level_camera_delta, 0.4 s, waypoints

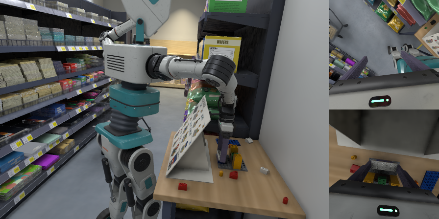R 292 480 921, 0 100 0, 13 0 99, 95. L -156 111 1494, 0 100 0, 65 0 -76, 128. Base. Camera 520, 2 29 96, 100 -5 0

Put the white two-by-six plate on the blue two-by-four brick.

R500515500500500500490 L501500499500500500500 B500500500
